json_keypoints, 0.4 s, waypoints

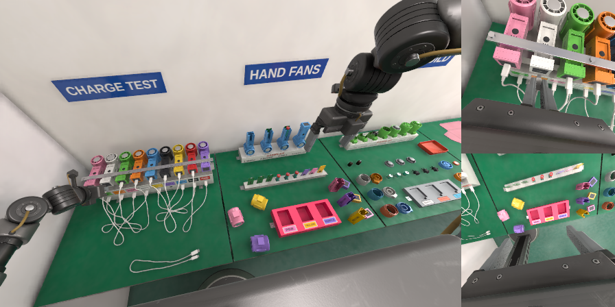R 415 -358 479, 0 0 -100, 1 -100 0, 110. L 588 480 167, 61 1 -79, 1 -100 0, 10. Base. Camera 127 -14 838, 64 -12 -76, -18 -98 0
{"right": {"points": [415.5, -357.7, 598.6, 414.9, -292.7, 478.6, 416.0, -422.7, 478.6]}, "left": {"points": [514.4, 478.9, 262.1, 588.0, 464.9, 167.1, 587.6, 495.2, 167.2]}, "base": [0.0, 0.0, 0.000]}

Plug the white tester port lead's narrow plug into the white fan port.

{"right": {"points": [415.5, -357.0, 598.8, 415.7, -291.9, 478.9, 415.6, -421.9, 478.8]}, "left": {"points": [516.9, 479.4, 261.9, 590.4, 470.5, 166.9, 590.2, 490.9, 167.0]}, "base": [0.4, 0.0, -0.001]}
